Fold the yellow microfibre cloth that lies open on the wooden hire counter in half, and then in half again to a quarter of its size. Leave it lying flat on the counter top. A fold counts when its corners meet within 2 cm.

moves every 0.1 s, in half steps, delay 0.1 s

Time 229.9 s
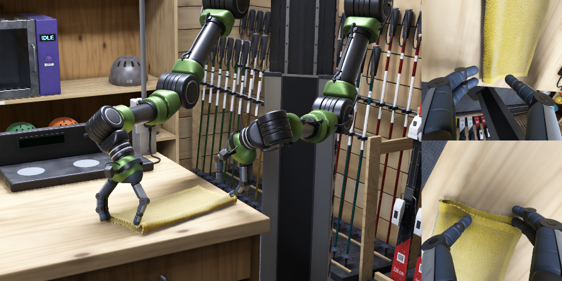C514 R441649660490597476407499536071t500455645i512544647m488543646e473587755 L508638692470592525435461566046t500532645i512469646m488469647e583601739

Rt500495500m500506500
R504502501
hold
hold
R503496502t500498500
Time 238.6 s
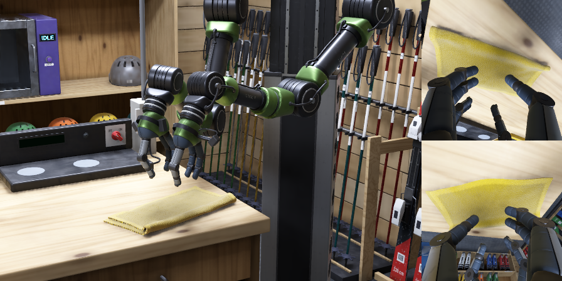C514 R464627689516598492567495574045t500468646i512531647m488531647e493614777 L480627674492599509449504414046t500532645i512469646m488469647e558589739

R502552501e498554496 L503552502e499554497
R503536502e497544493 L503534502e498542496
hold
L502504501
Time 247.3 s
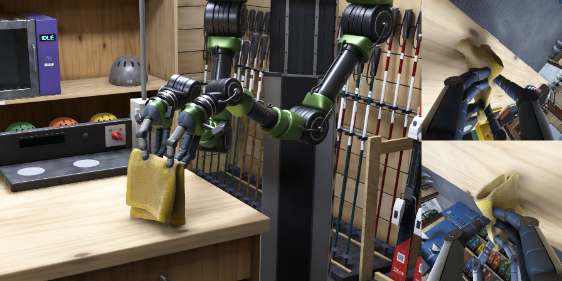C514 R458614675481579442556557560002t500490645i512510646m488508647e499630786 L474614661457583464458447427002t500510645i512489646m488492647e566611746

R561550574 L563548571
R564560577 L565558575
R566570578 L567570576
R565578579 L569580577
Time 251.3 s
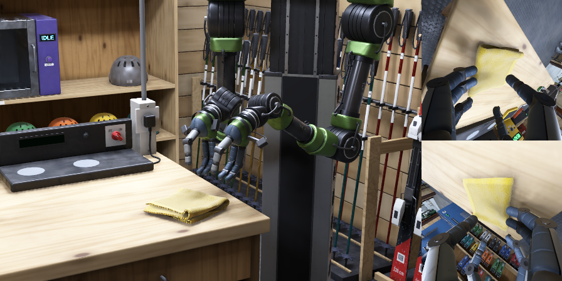C514 R487631709481579442556557560049t500466645i512533646m488532646e509635829 L503631695457583464458447427050t500534645i512467646m488467646e596633773

hold
hold
R482494502498506499500t500491500i500508500m500509500 L478504497510502499500t500507500i500493500m500494500
R461492505497512498500 L452508492522502500500
R437488508495518497500m500507500 L420512483533504501500
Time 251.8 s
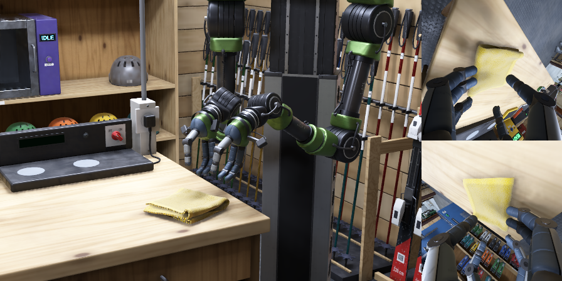C514 R486631709481579442556557560053t500465645i512535646m488534646e509635829 L502631695457583465458447426052t500535646i512466646m488466646e595633773

R424488509494522498500 L399514475543502500500
R425488512496524499500 L387512470547500498500
R431490514496524499500 L382510467548498496500m500499500
R438492517500524500500 L382508464547494495500
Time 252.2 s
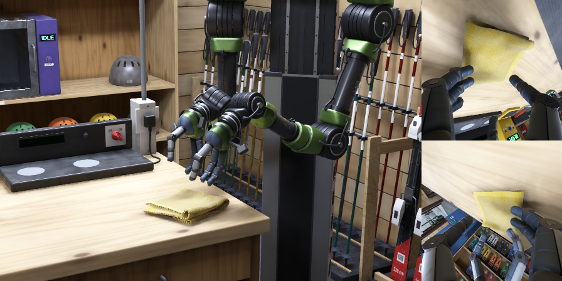C514 R475629710476578442563558552066t500458645i512541646m488541646e510635828 L488633692458589484456464417062t500540645i512460646m488461646e582626762

R443494520502524501500 L384510461546490492500
R445494521504524501500 L386514462544486488500
R445496521504526501500 L394518468540484483500
R448496520504526501500 L412518480534482482500
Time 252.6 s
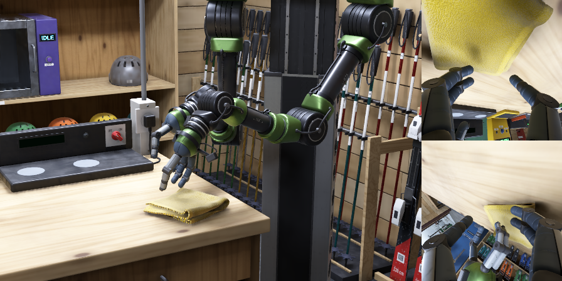C514 R465628713469578446569558543066t500458645i512541646m488541646e510635825 L469636686462592506459489409063t500540645i512460646m488461646e563611749

R454494518505522503500 L436518491525484481500
R471494514503516502500 L464512500516488487500
R486496510
hold
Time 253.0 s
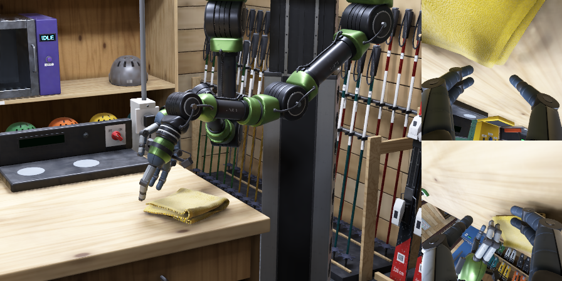C514 R457628716462579452574557536066t500458645i512541646m488541646e510636822 L456639684471594519467508406063t500540645i512460646m488461646e549590740

hold
hold
L502498501
hold
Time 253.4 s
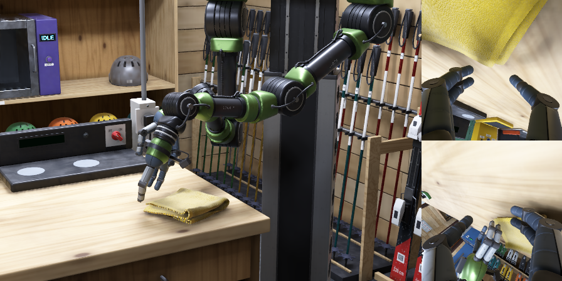C514 R456628717461579453575557534066t500458645i512541646m488541646e510636822 L456639684472594519468510406063t500540645i512460646m488461646e548588740

L503510502t500497500i500502500m500502500
L506530502497496501500t500494499i500504500m500505500
L506550502t500498500i500502500m500502500
L506558502497494501500t500501500m500499500
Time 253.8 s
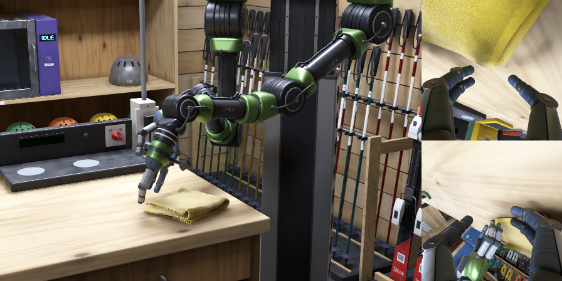C514 R456628717461579453575557534066t500458645i512541646m488541646e510636822 L456642684471594518469509405057t500537645i512463646m488463646e548589740

L506548502500494500500i500499500m500498500
L505530503500496500500
Lt500497500i500502500m500502500
L504504505t500494499i500504500m500505499
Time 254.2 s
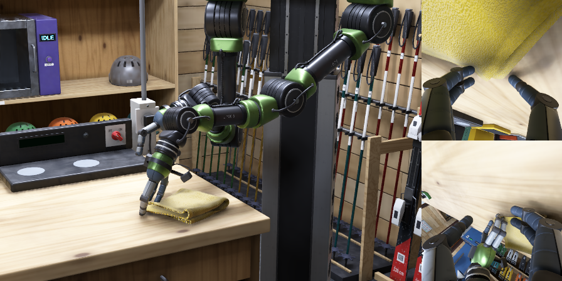C514 R456628717461579453575557534066t500458645i512541646m488541646e510636822 L456649684471594517472509405059t500538645i512463646m488462646e548589741

L506504506t500489498i500508499m500509499
L504504508501498498500t500483496i500513498m500513498
L506502506i500513499m500512499
L506502506t500491499i500511500
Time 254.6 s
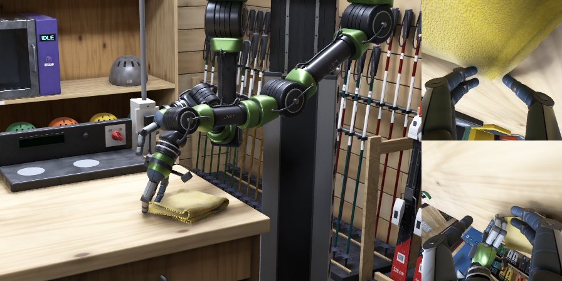C514 R456628717461579453575557534066t500458645i512541646m488541646e510636822 L456649685471594518472509404041t500528643i512467645m488471645e548590741

L506502506503500499500t500497501
L506502506t500500502
L506502506t500502502i500503501m500500501
L506502506501498498500t500505501i500500501m500497501
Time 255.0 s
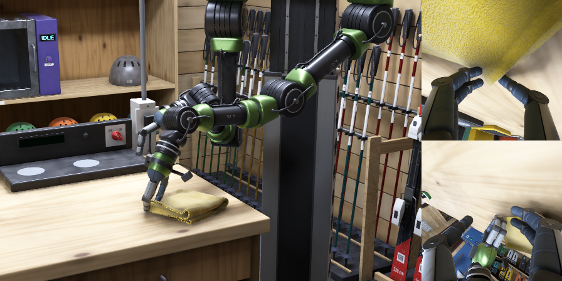C514 R456628717461579453575557534066t500458645i512541646m488541646e510636822 L457649685472594519472511405026t500520643i512476645m488479645e548590741

Lt500507502i500497502m500495502
L504502505t500507501i500495501m500494501
Lt500505501i500494502
Lt500504501i500494502
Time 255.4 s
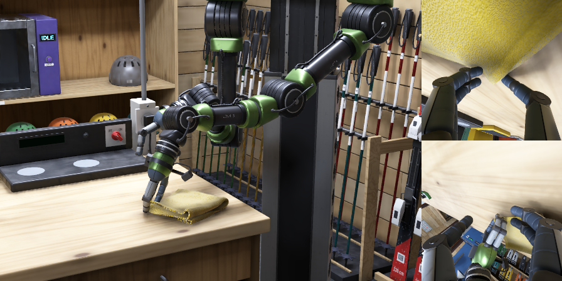C514 R456628717461579453575557534066t500458645i512541646m488541646e509636822 L457649686472594519473512404034t500526645i512476645m488473646e548590741

Lt500504501i500494502
Li500494502
L503504502502500501500m500501500
L506500502509500504500
L506498502519500508500t500504501m500500501
L506496499531498511500m500499500
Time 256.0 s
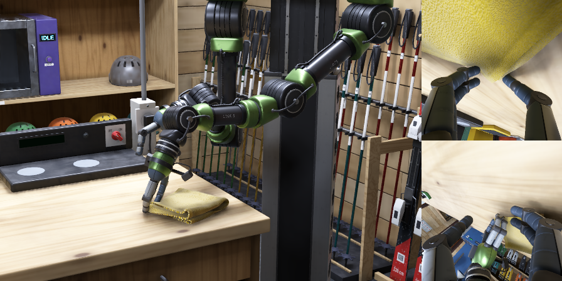C514 R456628717461579453575557534066t500458645i512541646m488541646e510636822 L457649686472594520473512404039t500528645i512471647m488472646e548590741

L507494497539496514500t500507501i500495500m500497500
L505494496533496512500
L504494498519498508500t500508501i500498499m500496500
L503490499503500502500t500510501i500499499m500496500
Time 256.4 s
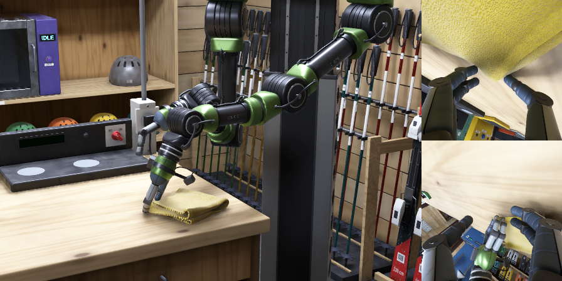C514 R456628717461579453575557534066t500458645i512541646m488541646e510636822 L457648686466587535474527407045t500530645i512467647m488470647e548584736

R502498501 L502482501489502498500t500510500i500499499m500496500
L501470498481504497500t500511500i500496500m500495500
L499458497473504497500t500505499i500496500m500495500
L501454496471504497500t500499500
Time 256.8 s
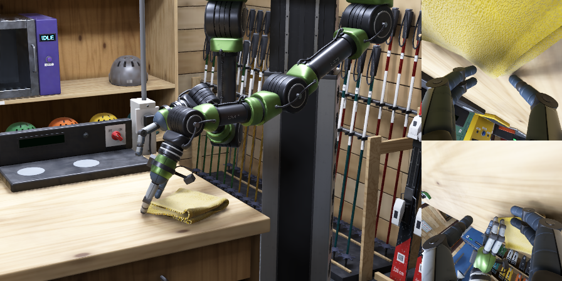C514 R456628716461579453575557534066t500458645i512541646m488541646e510636822 L457646685466588534473525407058t500541646i512465646m488466647e549586736

L499456497471502497500
L501468498478502497500t500497500
Lt500498500
hold
